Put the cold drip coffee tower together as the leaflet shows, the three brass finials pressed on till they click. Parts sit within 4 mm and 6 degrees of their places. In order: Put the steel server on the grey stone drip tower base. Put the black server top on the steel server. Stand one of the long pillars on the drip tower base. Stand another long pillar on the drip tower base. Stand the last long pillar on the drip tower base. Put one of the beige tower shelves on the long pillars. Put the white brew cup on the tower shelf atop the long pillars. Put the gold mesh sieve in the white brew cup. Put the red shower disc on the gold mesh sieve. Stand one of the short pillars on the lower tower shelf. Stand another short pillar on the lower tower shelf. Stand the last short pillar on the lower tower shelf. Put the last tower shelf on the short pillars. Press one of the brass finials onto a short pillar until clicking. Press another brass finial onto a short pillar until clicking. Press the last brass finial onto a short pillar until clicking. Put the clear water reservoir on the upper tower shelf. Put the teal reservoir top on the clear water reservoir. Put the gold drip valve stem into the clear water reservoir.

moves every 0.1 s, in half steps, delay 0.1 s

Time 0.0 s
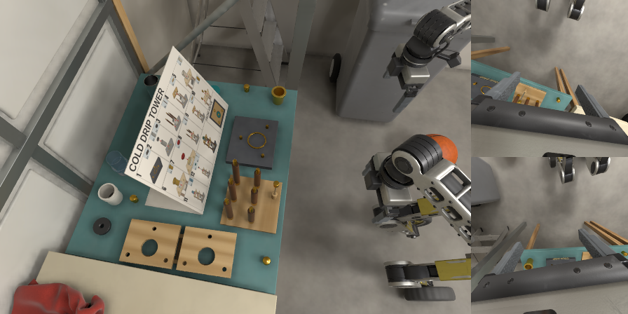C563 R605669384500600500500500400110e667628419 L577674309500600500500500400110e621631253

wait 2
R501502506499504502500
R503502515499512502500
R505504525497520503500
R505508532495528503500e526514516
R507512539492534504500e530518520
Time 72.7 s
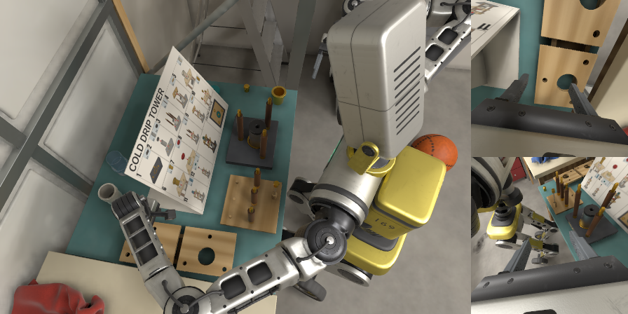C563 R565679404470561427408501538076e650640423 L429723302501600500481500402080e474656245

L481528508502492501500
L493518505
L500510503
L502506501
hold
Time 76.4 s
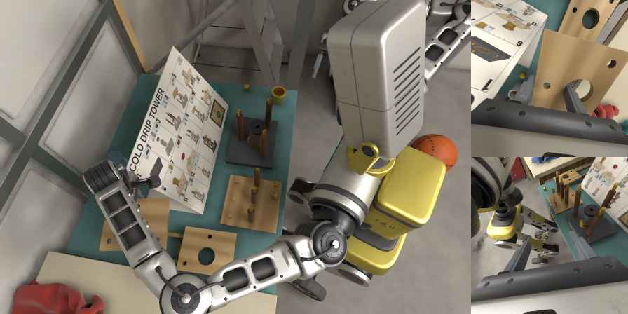C563 R565679404470561427408501538076e650640423 L429687308500600499505499400054e473645251

L528406536500476500500
L534412546500474500500
L542428555500472500500
L549446563500468500500e510452539
L555470571500466500500e514452537
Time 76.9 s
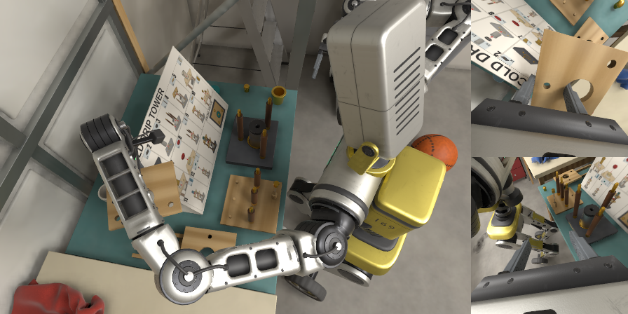C563 R565679404470561427408501538076e650640423 L438664320500600500529500404054e473634261

L560490578500464500500e510464542
L562512579500464500500
L562524582500464500500
L562528582500466500500
L563530580500466500500
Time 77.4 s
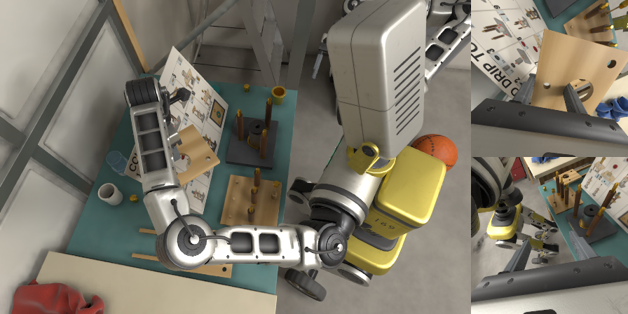C563 R565679404470561427408501538076e650639423 L455665341499600499560500420054e475626273

L565528582500466500500e509486562
L565526582501466498500e514484565
L565524582501464498500
L565522579501464498500
L563516575503468500500
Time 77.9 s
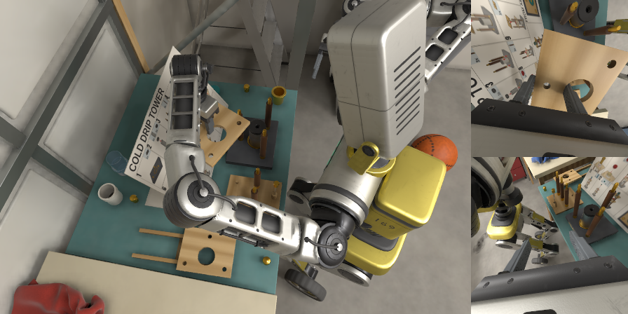C563 R565679404470561427408501538076e650639423 L472673364500600499583500444054e478623291

L562510569503470500500
L568514569501470498500
L572522567500468500500
L567530557500470500500
L554532544500474500500
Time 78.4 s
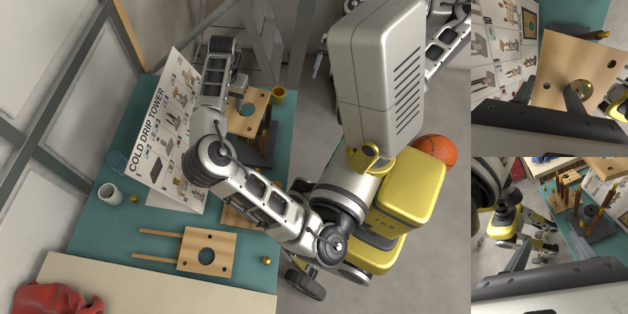C563 R565679404470561427408501538076e650639423 L491678383500600500596500470054e485622309

L534532528500482500500
L517528514500488500500
L506524505
L502520501
L500514500
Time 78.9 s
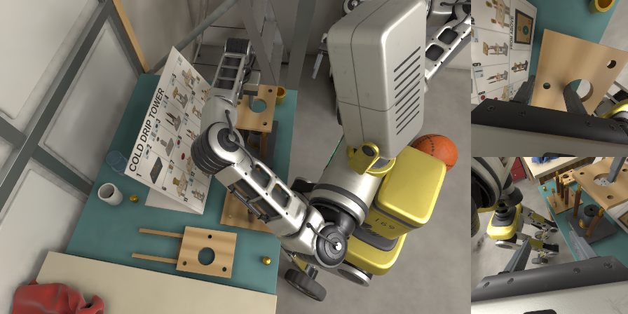C563 R565679404470561427408501538076e650639423 L498686388500600500599500483054e488624317

L500508500
L500504500
hold
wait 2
L501502498
L501506498501498498500
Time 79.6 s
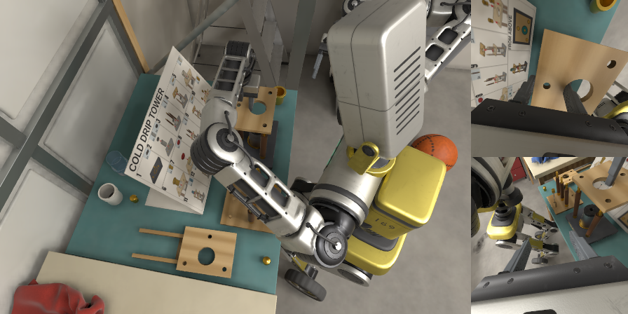C563 R565679404470561427408501538076e650639423 L498688388500600499598500483054e488625317

L501510498
L500510497
L501510498
L500510500
L500510500
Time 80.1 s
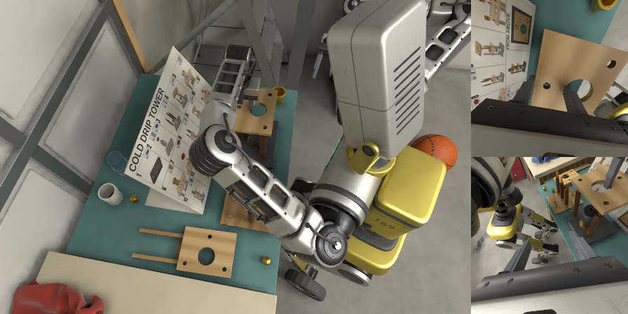C563 R565679404470561427408501538076e650639423 L498690388500600500599500484054e487626317

L500510500
L500510500
L500510500
L500510500
L500512500
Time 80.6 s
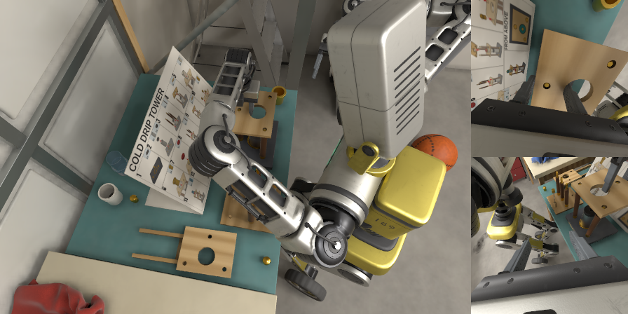C563 R565679404470561427408501538076e650639423 L498693388500600500599500484054e486627317

L500512500
L500510500
L500510500
L500510500
L500510500
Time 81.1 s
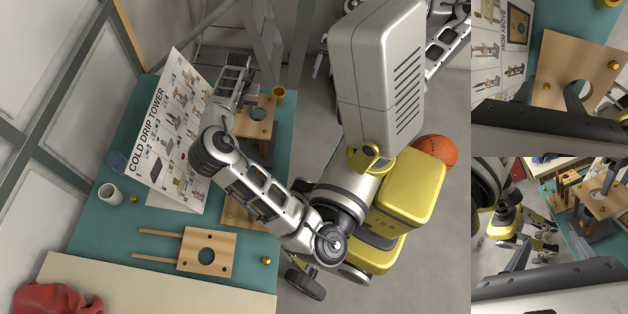C563 R565679404470561427408501538076e650639423 L498697388500600500599500483054e486629318

L501508498
hold
L500502500
L500500500
hold
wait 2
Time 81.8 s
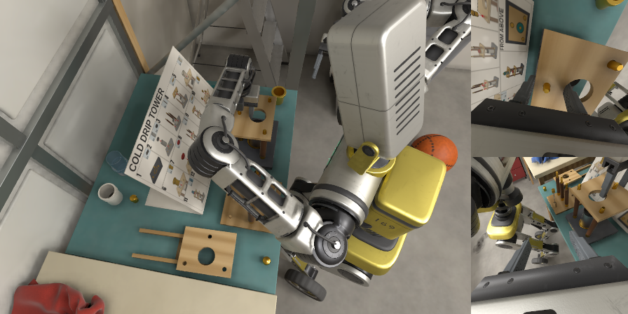C563 R565679404470561427408501538076e650639423 L498698388500600500599500484054e485629318

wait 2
L502500501500500500517
hold
L500500500
hold
L500492500
L500478500
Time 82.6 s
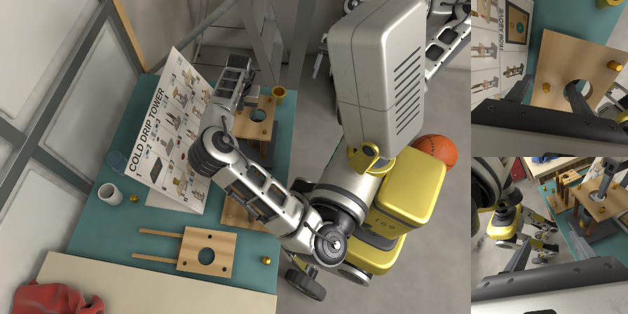C563 R565679404470561427408501538076e650639423 L498698388500600500599500484071e485629318

L494464498502498501500
L485454496504496501500
L468444492508494499500
L443438484513488497500
L424438479517484498500
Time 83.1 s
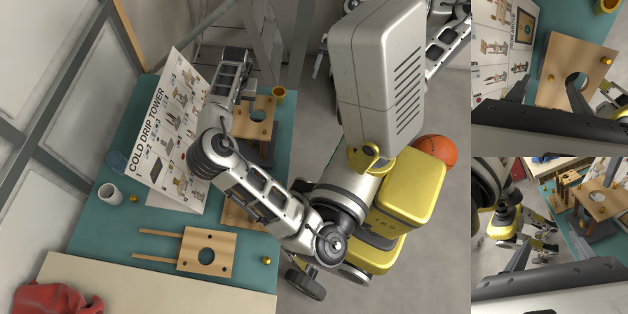C563 R565679404470561427408501538076e650639423 L494688387500600503599501486071e485625314

L415442477518482500500
L411446476518482500515
L408450477521482499500
L405456474520482501500
L402460474522480502500
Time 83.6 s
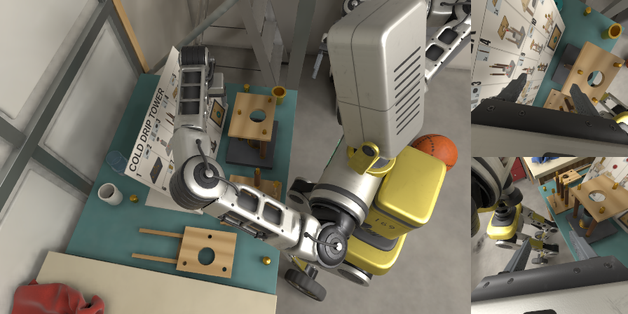C563 R565679404470561427408501538076e650639423 L472672381499598521600500503086e479624297

L402466474523480503500e488504451
L399470472523482503500
L396474472525482505500
L396480472525480505500
L396486469523480506500
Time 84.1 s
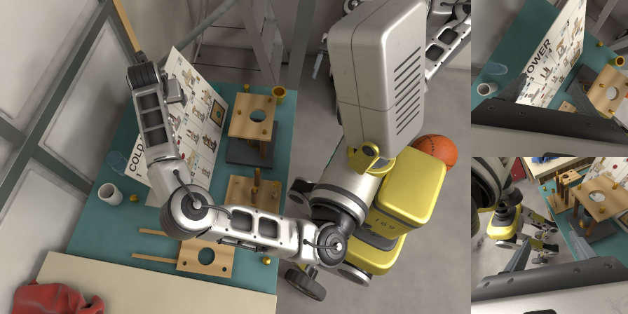C563 R565679404470561427408501538076e650640423 L444663373491591541598500520086e475626285

L396494466524482509500
L400508462521484509500
L403524457518484507500
L411538453515488504500
L422550449511492506500
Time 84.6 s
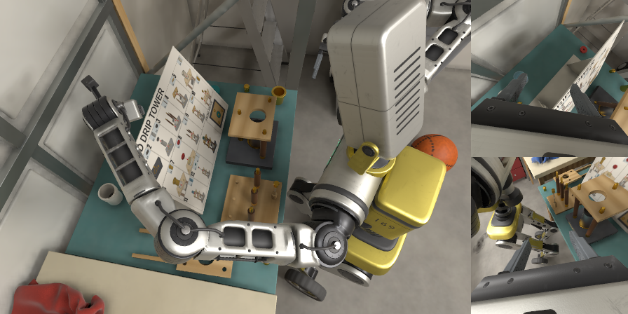C563 R565679404470561427408501538076e650640423 L416663363478580556593500537086e471634276

L431562449507494504500
L439572448503496503500
L448580450502498501500e493538484
L455582450
L458584450
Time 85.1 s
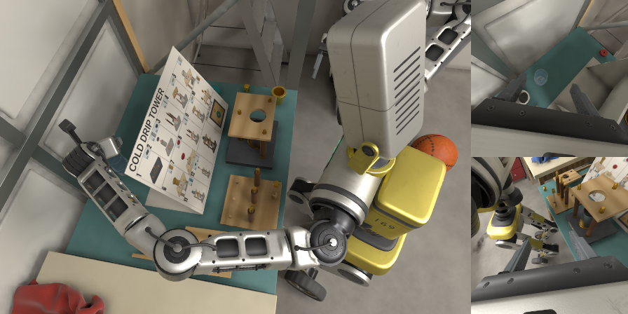C563 R565679404470561427408501538076e650640423 L398681349473576559591500541086e468646270

L460588451
L463588457500498500500
L468586463
L476576473502498501500
L484560482503496503500
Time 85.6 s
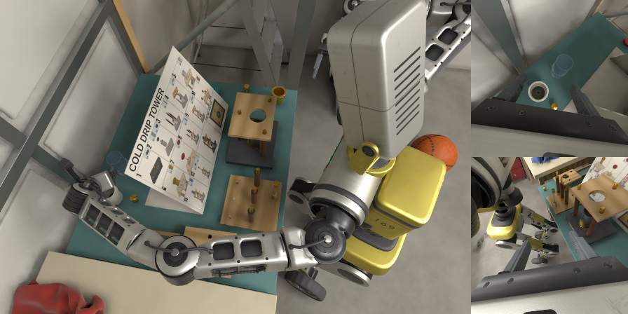C563 R565679404470561427408501538076e650640423 L388705337473576559591500542086e466659270

L492544491503496503500
L495530496
L498520499
L500512500
L500508500
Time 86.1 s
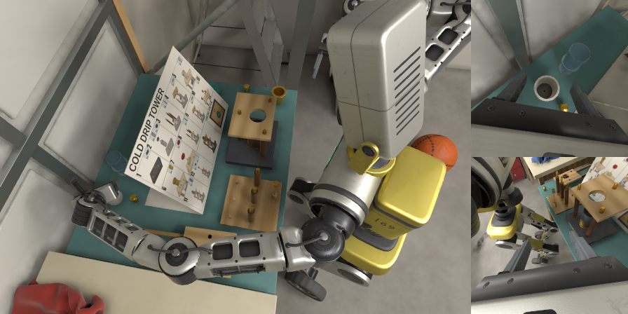C563 R565679404470561427408501538076e650640423 L385716334471574560590500543086e466666271

hold
hold
hold
L500518500
L500536500500498500500
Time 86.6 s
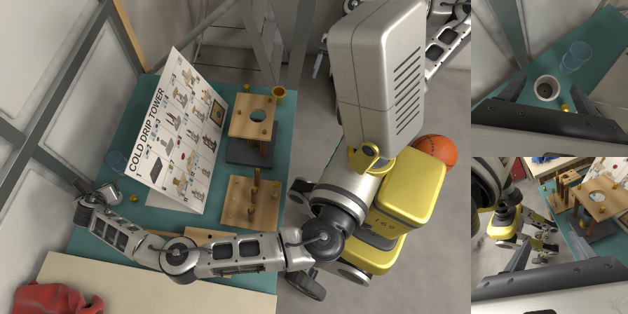C563 R565679404470561427408501538076e650640423 L385717334471574560590500543086e466666271

L500544500
L500538500
L500522500
hold
hold
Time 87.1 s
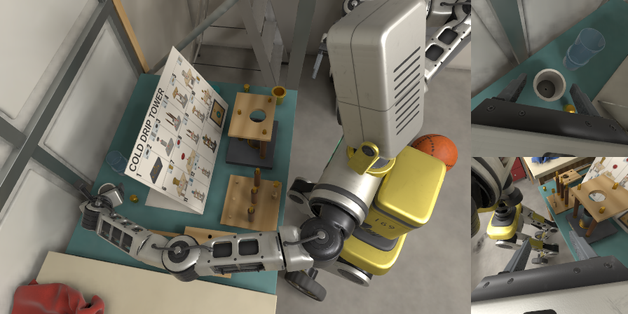C563 R565679404470561427408501538076e650640423 L385726334470574560590500544086e466671273

L500500500500500500460
L500500500500500500460
L500500500500500500460
L500500500500500500490
L500500500500500500490
L500500500500500500490
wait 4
L500482500
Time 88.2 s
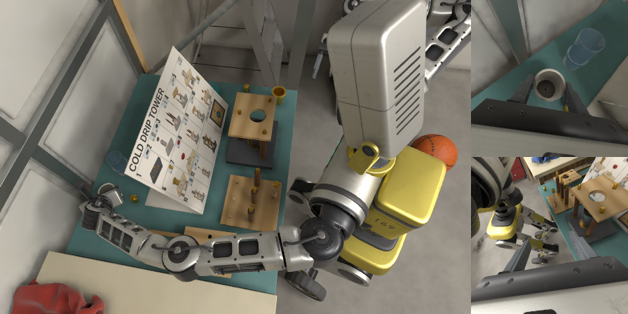C563 R565679404470561427408501538076e650640423 L385726334470574560590500544059e466671273

L502462501
L502438501500504500500
L503420503500506500500
L507402504500508500500
L512394505500512500500
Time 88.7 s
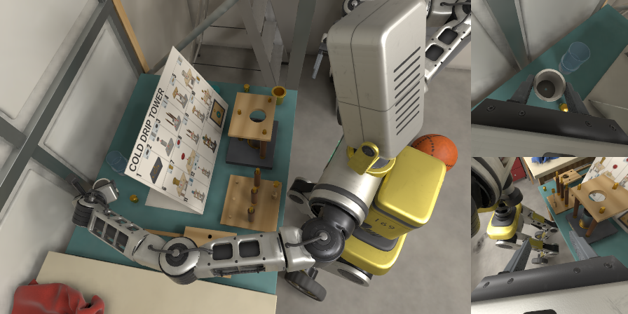C563 R565679404470561427408501538076e650640423 L385714335471574561591500542059e466665271

L518390507500514500500
L522390511500514500500e501446506
L528392513500516500500e502446510
L533394517500518500500e506450515
L540398520500522500500
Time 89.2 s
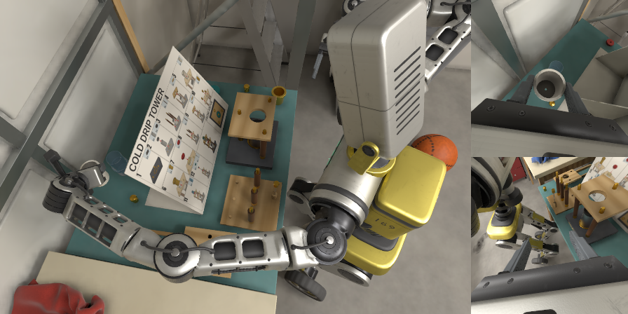C563 R565679404470561427408501538076e650639423 L391684337479574564595501530059e467651271

L548400524500524500500
L555404524500524500500
L562408528500526500500
L570416531501528498500
L577424535501530498500
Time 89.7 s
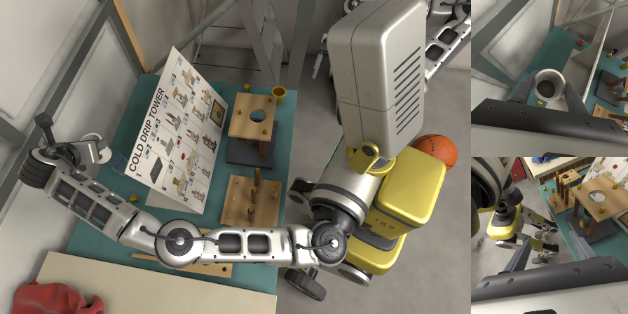C563 R565679404470561427408501538076e650640423 L404657343494574567600501509059e469639276

L586436537500534500500
L596450537500536500500
L602474537500536500500
L603496535500536500500
L603520535501534498500e497508475
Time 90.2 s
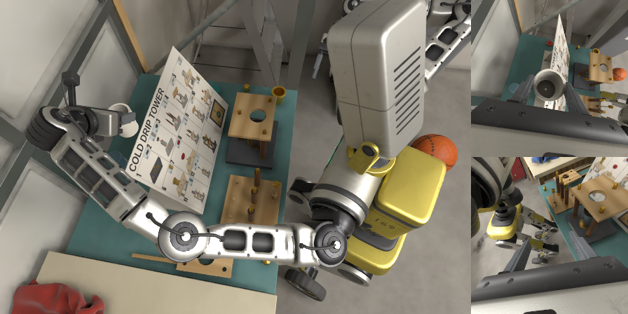C563 R565679404470561427408501538076e650640423 L429642353514574565597501477059e471633276

L601538534500534497500
L601544534498534499500
L602542537500534500500
L602538537501534498500
L600534538501534498500
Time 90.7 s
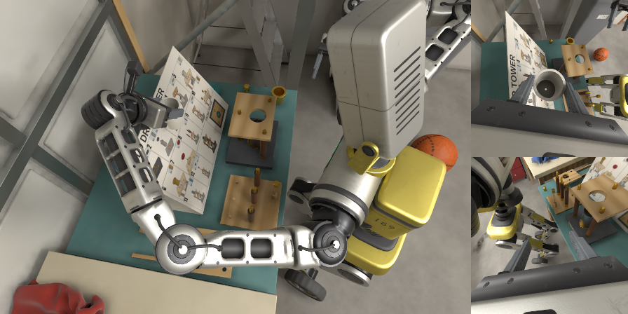C563 R565679404470561427408501538076e650639423 L457651363534575557585501447059e470636273

L602530542500534500500e496504533
L602528542500536500500e499498546
L602526542498536499500
L600524545498536499500
L600524545500538500500
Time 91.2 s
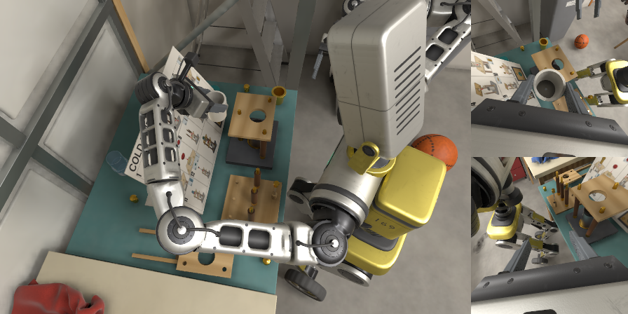C563 R565679404470561427408501538076e650639423 L485659374552575542563500422059e469638283

L597530543501536498500
L586536537501534498500
L570542531500530500500
L546542520500522500500
L524538509500514500500e504514521
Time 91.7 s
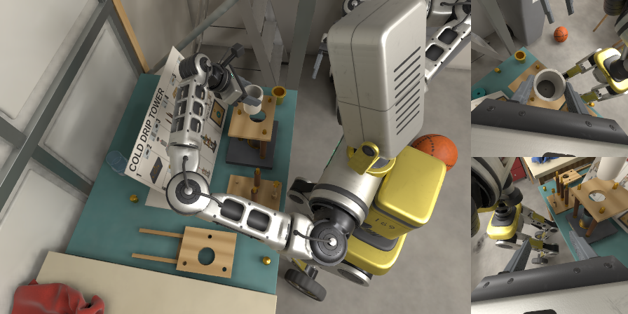C563 R565679404470561427408501538076e650639423 L510668385563575523534500406059e472642302

L506530502e501506506
L500524500500502500500e498508499
L500516500
L500510500
hold
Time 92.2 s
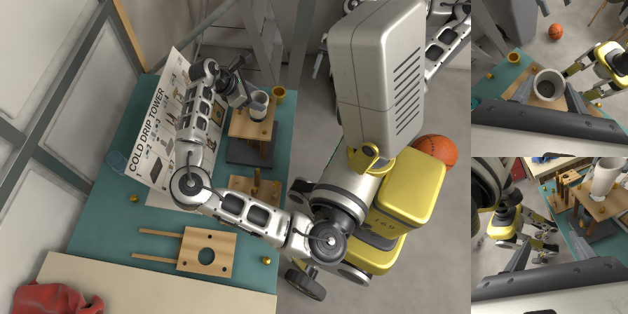C563 R565679404470561427408501538076e650640423 L513676386564574518528500404059e472645305

hold
hold
L498504499
L498508499
L498510499
L497510500
